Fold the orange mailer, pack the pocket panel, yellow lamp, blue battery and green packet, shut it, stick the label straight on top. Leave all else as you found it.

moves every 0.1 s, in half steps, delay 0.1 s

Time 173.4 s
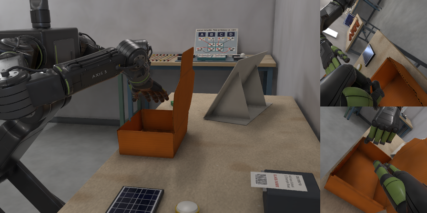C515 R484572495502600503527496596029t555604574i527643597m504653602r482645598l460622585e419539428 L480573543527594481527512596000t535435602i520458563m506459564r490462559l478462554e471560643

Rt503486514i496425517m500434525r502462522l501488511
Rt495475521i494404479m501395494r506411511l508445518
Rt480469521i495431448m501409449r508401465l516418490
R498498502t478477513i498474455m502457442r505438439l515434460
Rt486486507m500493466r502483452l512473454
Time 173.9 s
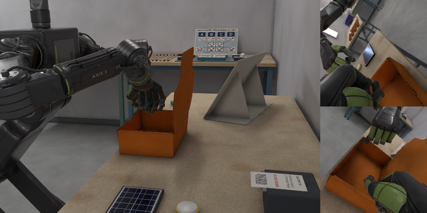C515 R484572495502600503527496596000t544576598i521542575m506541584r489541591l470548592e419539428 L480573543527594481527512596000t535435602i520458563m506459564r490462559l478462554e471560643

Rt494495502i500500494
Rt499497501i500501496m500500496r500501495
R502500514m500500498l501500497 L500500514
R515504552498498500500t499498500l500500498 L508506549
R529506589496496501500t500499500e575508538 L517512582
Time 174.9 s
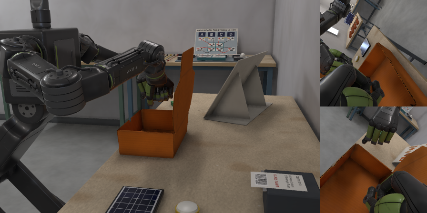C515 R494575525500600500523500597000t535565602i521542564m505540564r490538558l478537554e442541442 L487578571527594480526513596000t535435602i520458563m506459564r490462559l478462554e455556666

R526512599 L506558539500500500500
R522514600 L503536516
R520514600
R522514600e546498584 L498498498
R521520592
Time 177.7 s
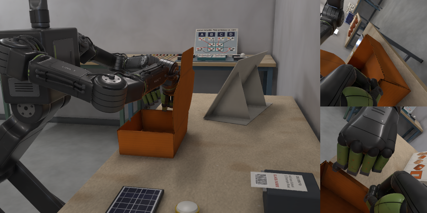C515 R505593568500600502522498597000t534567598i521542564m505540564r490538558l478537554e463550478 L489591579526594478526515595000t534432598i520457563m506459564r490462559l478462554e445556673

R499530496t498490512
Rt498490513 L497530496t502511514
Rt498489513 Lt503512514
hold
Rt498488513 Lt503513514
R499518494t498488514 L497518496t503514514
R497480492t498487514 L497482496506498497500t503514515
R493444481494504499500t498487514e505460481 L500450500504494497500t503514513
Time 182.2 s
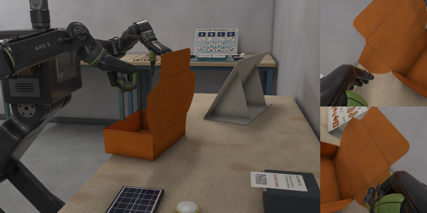C515 R474556490516598507591483537000t535565603i521542564m505540564r490538558l478537554e394528421 L498556595511599487434517573096t516512623i521396625m504396625r487394622l473400605e441538680

Rt499484514i500495528m500499515r500498506l501499502
Rt491456524i501515554m500513544r500500532l502495514
Rt486445519i502554555m499547556r498524557l499509543
Rt484447507i501562533m499558542r497559555l493544551
Rt487462497i500548504m499546516r498568529l492566532
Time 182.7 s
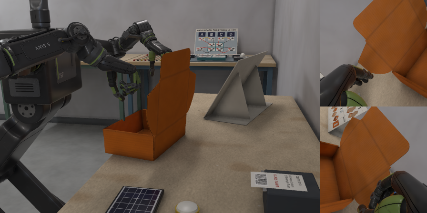C515 R474557490516598507591483537014t528526626i521557620m505553609r490538593l479532574e394528421 L498556595511599487434517573096t515513623i521394624m504394625r487393622l472397603e441538680

Ri499521497m499524501l495556504
Rm500513500r500519497l499527493
Rm500508500l501510495
hold
Rr500501500
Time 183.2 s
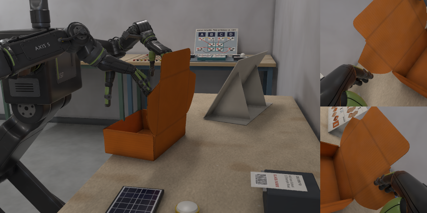C515 R474556490516598507591483537096t515488623i521606624m504605625r488606622l472601604e394528421 L498556595511599487434517573096t515513623i521394624m504394625r487393622l472397603e441538680

hold
hold
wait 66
R496506503498490502500t500514501i500487501m500490500r500490500l500493504 L497504494504516499500t500486501i500509501m500510500r500510500l500508504
R493514507497478505500t500517501i500484501m500488500r500488500l500491505 L494512489506532501500t500483501i500512501m500512500r500512500l500510505
R489516510495474505500t500514501i500487500m500488500r500488500l500491504 L493514485506536501500t500485501i500513501m500511500r500511500l500510505
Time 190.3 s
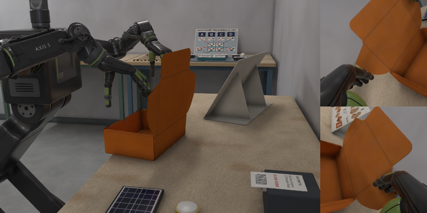C515 R473558490515599506589484542088t515496624i521597626m504601625r488601622l472600604e394529421 L497557594511599488440516578090t515505624i521400625m504399626r487399622l473402606e441539680

R486516512497474505500t500512500i500489500m500488500r500488500l500490504 L494514487506536501500t500487500i500512500m500512500r500511500l500511502
R482516515497474505500t500506500i500489500m500488500r500488500l500492502 L492514487506538501500t500493500i500512500m500512500r500511500l500511501
R479514518495474505500t500506500i500495500m500488500r500489500l500491501 L490514487506538501500t500495500i500510500m500512500r500511500l500506500
R477514518495474505500t500504500i500496500m500495500r500495500 L492514487506536501500t500496500i500504500m500505500r500504500l500503500
R477516518497474505500t500504500m500496500r500496500l500496500 L494514487506536501500t499500500i500500499m500500499r500505500
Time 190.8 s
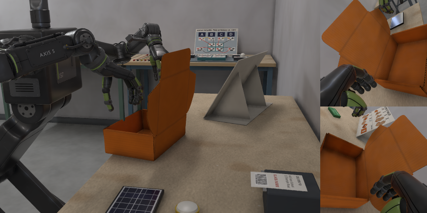C515 R469562494509599505577490563056t515510624i521581625m504582625r488582622l472585609e395530421 L495561590506599491471510595056t515489624i521419626m504418626r488417622l473417609e448544676

R477516518497476505500t500501500m500499500r500498500 L492514485506536501500t500491499i500504499m500502499
R477516518497476505500t501510499i500494499m500496499 L492514485506536501500t500498500i500502500m500503500
R477516518495474505500t500503500i500498500m500499500 L492514485506536501500t501491499i500505500
R479516518495474505500t500499500i500501500 L492516485506536501500t500502500i500499500
R479520522497474505500t500496500 L490516485506536501500i500499500
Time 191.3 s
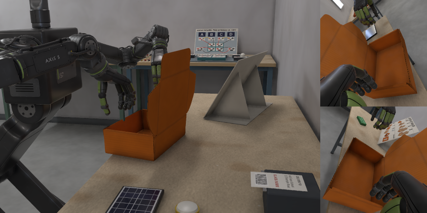C515 R463567499504600502559496580045t515518624i521577625m504579625r488580622l472582609e397531422 L493566586502600495505505600045t515482624i521423625m504421625r488420622l473418609e456548668

R482526527497476505500 L489520482506536501500
R492536538497482505500e544514507 L486528474506536501500
R501548544498488502500 L482538466506534501500
R500552549 L476556453504520501500
R494552548500498500500 L473570446500508500500
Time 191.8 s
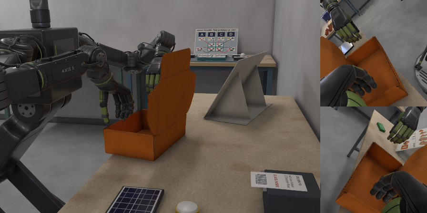C515 R460578508500600500545500589050t515514624i521579625m504579625r488580622l472582609e407535424 L490574579500600500537500593049t515485624i521421625m504421625r488420622l473418609e464553659

R493550532 L480568465
R498550511 L492558489
R500552500 L498552500
R498550498 L498548502e489512506
R498530500 L498530502
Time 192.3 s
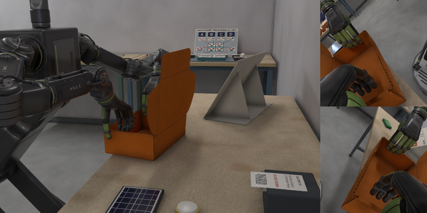C515 R459592514500600500544500590050t515514624i521579625m504579625r488580622l472582609e412543426 L486592573500600500538500592049t515485624i521421625m504421625r488420622l473418609e462561655

hold
hold
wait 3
Rt500505500i500495500m500495500r500495500l500495500 Lt500495500i500505500m500505500r500505500l500505500
R498496500
Rt500505500i500495500m500495500r500495500l500495500 Li500505500m500505500r500506500l500505500
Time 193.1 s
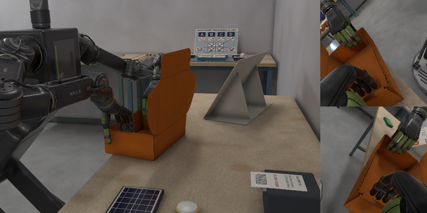C515 R459595514500600500544500590045t515516624i521576625m504576625r488577622l472580609e412544426 L487594573500600500538500592045t515483624i521423625m504423625r488423622l473421609e461562656

R498498500t500504500i500495500m500495500r500495500l500495500 Lt500496500i500504500m500505500r500506500l500505500
Rt500504500i500495500m500495500r500495500l500495500 Li500504500m500505500r500506500l500505500
Ri500495500m500495500r500495500l500495500 Lt500497500i500504500m500505500r500506500l500505500
Rt500503500i500495500m500495500r500495500l500495500 Lt500497500i500504500m500505500r500506500l500505500
Rt500503500i500495500m500495500r500495500l500495500 Lt500497500i500504500m500505500r500506500l500505500
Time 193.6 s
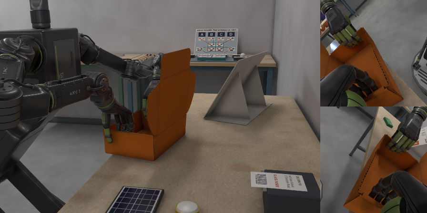C515 R459595513500600500544500590031t515522624i521569625m504569625r488569622l472572609e412544426 L487594573500600500538500592032t515478624i521430625m504431625r488432622l472429609e461562656

Rt499504500i500495500m500495500r500495500l500495500 Lt500496500i500504500m500505500r500506500l500505500
Rt499504500i500495500m500495500r500495500l501495500 Lt500496500i500504500m500505500r500506499l500505500
Rt500504500i500495500m500495500r500495500l501495500 Lt500496500i500504500m500505500r500506499l500505500
Rt500504500i500495500m500495500r500495500l500495500 Lt500496500i500504500m500505500r500506500l500505500
Rt500504500i500495500m500495500r500495500l500495500 Lt500496500i500504500m500505500r500499500l500505500
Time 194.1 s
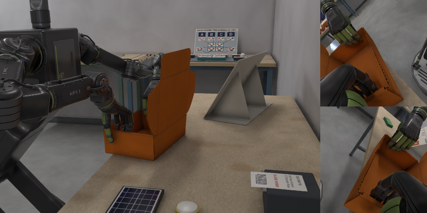C515 R459595513500600500544500590018t515528624i521561625m504561625r488561622l473564609e412544426 L487594573500600500538500592020t515473624i521436625m504439625r487441622l472437609e461562656

R512500498500496500500t500504500i500495500m500499500r500495500l500495500 L504498499502496500500t500496500i500504500m500505500r500498500l500505500
R533500491500490500500t500505500i500500499r500500499l500495500 L510498498500488500500t500496500i500504500m500505500l500505500
R546498486500484500500t500505500l500495500 L514500498500484500500t500496500i500505500m500500499l500502500
R551498488500482500500t500505500i500501500r500501500l500495500 L514500500500482500500t499496500i500505500l501499500
R551496488500484500500t500505500i500501500l501500500e532496511 L514498500500482500500t499495500i500505500
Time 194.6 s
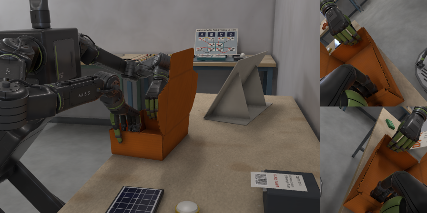C515 R467595511500600500536500593010t515534624i521559625m504559626r488559621l472557609e415545427 L489594572500600500530500595009t516467624i521443625m504443625r487440622l472442609e462562656

R549496488500484500500t500503499m500498499l500500499 L512498500500484500500t500499500i500502500l500501500
R549496488500484500500t501508497i500497499m500497499r500499499 L512498500500484500500t501495498i500503498m500502499r500501500l500501500
R548496486500484500500t501513495i499494498m500496498r500498499 L512498498500484500500t501489496i500506497m500503499r500502499
R537496490500488498500l500499500 L508498499500488500500t502486495i500507497m500504499l500501500
Rt501512496m500496498 L504498499t501487496r500502499
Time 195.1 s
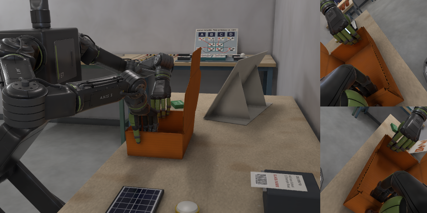C515 R481595508500600500522500598006t515537624i521558625m504558625r488559621l472558609e424545431 L493594572500600501515499599006t515465624i521444625m504443625r487441621l472442609e461562657

R500498500m500496499 Lt501488496r500501500l500502499
hold
hold
Rt500505498i500498499m500498499r500499500 Lt501494499i499503499m500501500l500501500
Rt500499500i500501500m500500499r500501500l500501500 Lt500501500i500499500m500499500r500499500l500500501
Rt500498500i500503500m500503500r500503500l500503500 Lt500502500i500498500m500498500r500497500l500497500
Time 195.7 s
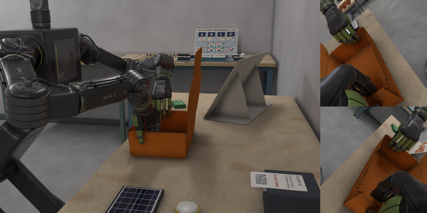C515 R482595508500600500520500598006t515536624i520558624m504558625r488559621l472558609e425545432 L493594572500600501514499599006t515465624i521444625m504443625r487442621l472442609e461562657

Rt500496500i500504500m500505500r500505500l499504500 Lt500504500i501496500m500496500r500495500
Rt500488500i500512500m500512500r500510500l500513500 Lt500512500i500486500m500487500r500490500l499486500
Rt500482501i500516501m500515500r500515500l500519500 Lt500517500i500480500m500486500r500485500l500481500
Rm500513500r500513500 Li499484500m500486500r500487500l500485500
Ri500507500r500508500 Lt500507500r500492500l501491499
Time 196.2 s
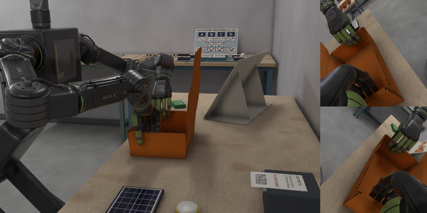C515 R482595508500600500521500598036t515522624i520573625m504573625r488572622l472575610e425545432 L493594572500600501514499599036t515479624i522427625m504429625r487428621l472425610e461562657

Li500498500l500497500
Rl500501500
Lm500499500
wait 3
R498472500 L498474500
R498434498 L496434503500498500500
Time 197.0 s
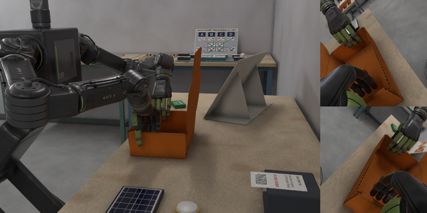C515 R482594508500600500521500598046t515516625i520577625m504577625r487577622l472580609e425545432 L493594572500600501514499599046t515484624i521423625m504423625r487423621l472420610e461562657

R493414485502506500500 L499414516496492499500
R489418467506516497500 L500418536492482499500
R484436452510526496500 L500436553490476500500
R481456444512530496500 L501454559490472500500
R480466440511530494500 L504466562490470500500
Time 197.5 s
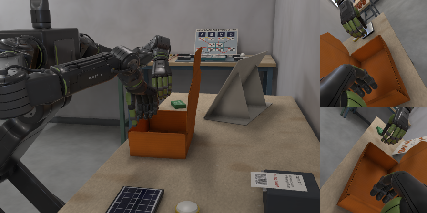C515 R480575499503600505534495594046t515516625i520577625m504577625r487577622l472580609e418538427 L494574580501600495500505600046t515484624i521423625m504423625r487423621l472420610e459554663

R482470440511530494500 L504470564488470498500
R482470440512530496500 L504470564488470498500
R482470440510530496500 L504470564488468500500
R487478456508524497500 L503476546492476499500
R493488481 L499488520
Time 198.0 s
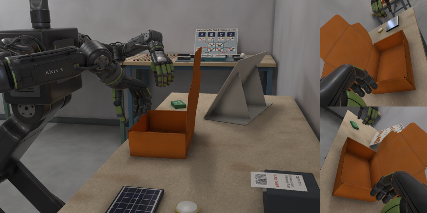C515 R476567483510599513559484579046t515516625i520577625m504577625r487577622l472580609e394531422 L496566597505599485471516594046t515484624i521423625m504423625r487423621l472420610e441544679

hold
hold
hold
R499500496500502500500t500499499i501501500m500501500r500501500l500501500
R500506476498516502500t500487499i501513500m500513500r500513500l500512499
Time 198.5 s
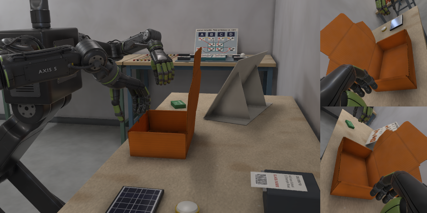C515 R476567482511598514561483578046t515516625i520577625m504577625r487577622l472580609e391530421 L496566598506599484469517594046t515484624i521423625m504423625r487423621l472420610e438541681

R505514455499530504500t500476500i500524501m500523501r500522501l500521495
R505518446499536504500t501477500i500525499m500524500r500526500l500519493
R507518444499536504500t500484498m500517499
R507518444497536505500l500506497
R507518444497536505500
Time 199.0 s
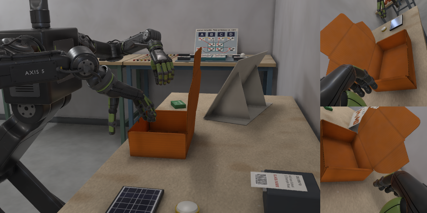C515 R477571469510599510581486557096t515490624i521602625m504605625r487606622l473600605e384528422 L496566598506599484470517594046t515484624i521423625m504423625r487423621l472420610e438541681

R507518444497536505500l499504498
R507516444499538504500
R507516444499538504500
R507518444497536505500
R507518444497536505500
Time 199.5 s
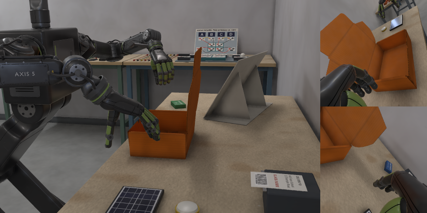C515 R479576453508600505596491526096t515488623i521602625m504606625r487607622l472604602e380526422 L496566598506599484470517594046t515484624i521423625m504423625r487423621l472420610e438541681

R507516444497536505500
R507516446497536505500
R507516446499536504500
R507516446499536504500
R508516448497534505500
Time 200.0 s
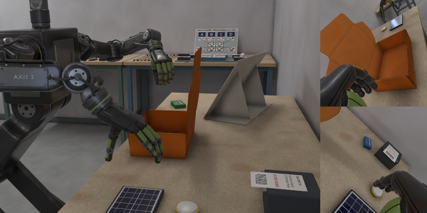C515 R481582438504600501600496492096t515488623i521602625m504606625r487607622l472604602e380526422 L496566598506599484470517594046t515484624i521423625m504423625r487423621l472420610e438541681

R505510469498522502500
R500502490
hold
hold
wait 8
Ri501507497m500514496r498515494l497506496
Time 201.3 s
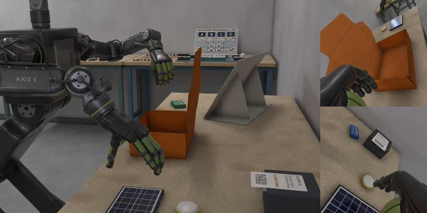C515 R482584432502600500598498479096t515488623i521602625m504606625r487607622l472604602e382527422 L496566598506599484470517594046t515484624i521423625m504423625r487423621l472420610e438541681

Rm500516495l496504497
Rm501514496r498515493l497504497
Ri501507497m501509497r499513492l498504497
Rm500506498
Ri501507497m500505499
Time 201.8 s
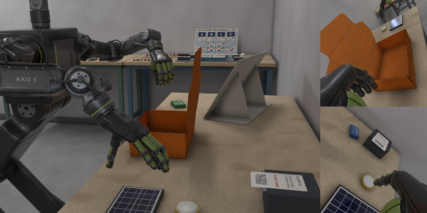C515 R482584432502600500598498479096t515488623i522606624m504625620r485628612l469608600e382527422 L496566598506599484470517594046t515484624i521423625m504423625r487423621l472420610e438541681

Ri501507497m500504499l498504497
Ri501507497m500504499l498504497
Ri501507497m500504499l499504497
Ri500507497l499504496
Ri500506497l499504496
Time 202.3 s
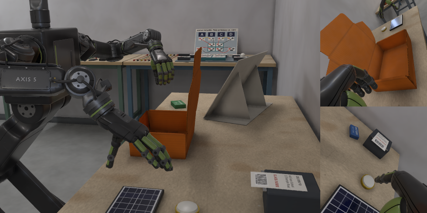C515 R482584432502600500598498479096t515488623i523613621m504633618r485631610l467613597e382527422 L496566598506599484470517594046t515484624i521423625m504423625r487423621l472420610e438541681

Ri500506496l499504496
R498504502i501506496
R492536503500500502500i501506496
R487570504498500502500l498504496
R488588502i500506496
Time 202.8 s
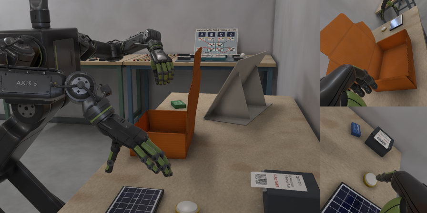C515 R481589433501600500598499479096t515488623i523619618m504633618r485631610l467614595e382528422 L496566598506599484470517594046t515484624i521423625m504423625r487423621l472420610e438541681

R494586501i500506496
R498574500i500506496l499503497
R500554500i501506496
R500528500i501506496
Ri501506496
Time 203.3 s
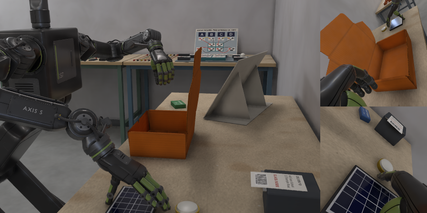C515 R480608433501600499598499480096t515486622i524623616m504633618r485631610l466616594e386532422 L496566598506599484470517594046t515484624i521423625m504423625r487423621l472420610e438541681

R496506501t498503501i500506496
Rt496506501i500506496
R498504498t494507501
R504500497t493506500
R511494494t498503501
